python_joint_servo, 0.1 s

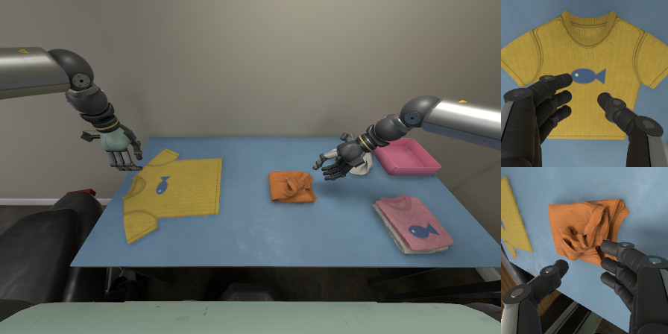R joints 113 62 -125 97 -50 37 -136, 538 -269 125, 1 59 -81, 0 -81 -59, 40, tips 0 -30 145, 23 28 146, 0 28 147, -23 28 146. L joints 132 50 -141 94 -72 24 -54, 540 412 165, 0 0 -100, 100 0 0, 32, tips 0 26 145, 23 -24 147, 0 -24 147, -23 -24 146. Torso joints 658. Base. Head 0 49. Camera 133 0 602, 66 0 -75, 0 -100 0
right.servo_j([1.980, 1.074, -2.176, 1.698, -0.877, 0.649, -2.374])
right.gripper.move(0.040)
right.move_thumb(0.000, -0.030, 0.145)
right.move_index(0.023, 0.028, 0.146)
right.move_middle(0.000, 0.028, 0.147)
right.move_ring(-0.023, 0.028, 0.146)
left.servo_j([2.308, 0.872, -2.460, 1.633, -1.262, 0.427, -0.945])
left.gripper.move(0.032)
left.move_thumb(0.000, 0.026, 0.145)
left.move_index(0.023, -0.024, 0.147)
left.move_middle(0.000, -0.024, 0.147)
left.move_ring(-0.023, -0.024, 0.146)
torso.move(0.658)
base.move(0.000, 0.000, 0.000)
head.move(0.002, 0.849)

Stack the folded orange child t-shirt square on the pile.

right.servo_j([2.035, 1.030, -2.165, 1.735, -0.948, 0.598, -2.325])
right.move_thumb(0.000, -0.029, 0.145)
left.move_index(0.023, -0.024, 0.146)
head.move(0.005, 0.850)
